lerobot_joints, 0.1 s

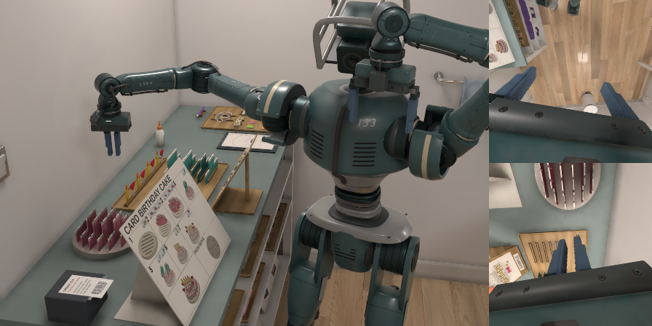R joints 71 109 -70 79 -85 93 -58, 224 -692 250, 0 0 -100, 48 -88 0, 13. L joints 160 35 -114 96 -34 106 -123, 314 161 540, 0 0 -100, 0 100 0, 110. Torso joints 481. Base. Camera 1486 559 1001, -77 -48 -42, -53 85 -1
{"right_j1.pos": 70.9, "right_j2.pos": 109.0, "right_j3.pos": -70.0, "right_j4.pos": 78.6, "right_j5.pos": -84.6, "right_j6.pos": 93.2, "right_j7.pos": -57.7, "right_grip.pos": 12, "left_j1.pos": 159.6, "left_j2.pos": 35.3, "left_j3.pos": -113.6, "left_j4.pos": 96.2, "left_j5.pos": -33.8, "left_j6.pos": 105.7, "left_j7.pos": -123.0, "left_grip.pos": 100, "t1.pos": 481.2, "forward.pos": 0.0, "left.pos": 0.0, "turn_left.pos": 0.0}

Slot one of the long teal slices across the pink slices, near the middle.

{"right_j1.pos": 70.8, "right_j2.pos": 116.0, "right_j3.pos": -76.1, "right_j4.pos": 80.5, "right_j5.pos": -81.8, "right_j6.pos": 88.4, "right_j7.pos": -67.1, "right_grip.pos": 12, "left_j1.pos": 159.6, "left_j2.pos": 35.3, "left_j3.pos": -113.6, "left_j4.pos": 96.2, "left_j5.pos": -33.8, "left_j6.pos": 105.7, "left_j7.pos": -123.0, "left_grip.pos": 100, "t1.pos": 481.1, "forward.pos": 0.0, "left.pos": 0.0, "turn_left.pos": 0.0}
